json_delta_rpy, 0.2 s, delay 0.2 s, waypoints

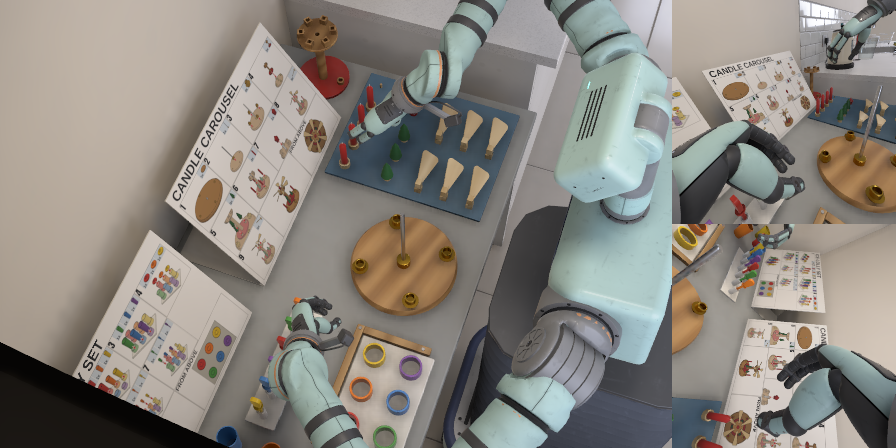R 465 -142 1053, 34 -26 -90, 62 79 0, 40, tips 13 13 105, 17 66 105, 4 66 105. L 424 198 991, -34 -51 -79, -84 55 1, 16, tips 13 -25 105, 18 -54 105, 3 -53 105. Base. Camera 105 699 2453, 23 -41 -89, -93 -35 -8

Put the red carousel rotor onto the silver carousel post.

{"right": {"position": {"x": 78.4, "y": -92.3, "z": -31.1}, "rotation": {"roll": -7.6, "pitch": -9.2, "yaw": -3.1}, "thumb": {"thumb_x": 0.1, "thumb_y": -0.2, "thumb_z": 0.0}, "index": {"index_x": -0.2, "index_y": 0.3, "index_z": 0.0}, "middle": {"middle_x": 0.0, "middle_y": 0.1, "middle_z": 0.0}}, "left": {"position": {"x": 0.1, "y": -0.2, "z": -0.1}, "rotation": {"roll": 0.0, "pitch": 0.2, "yaw": 0.4}, "grip": 0.21, "thumb": {"thumb_x": 0.1, "thumb_y": 0.1, "thumb_z": 0.0}, "index": {"index_x": 0.0, "index_y": 0.6, "index_z": 0.5}, "middle": {"middle_x": 0.0, "middle_y": 0.1, "middle_z": -0.1}}, "base": {"forward": 0.1, "left": 0.0, "turn_left": 0.0}}
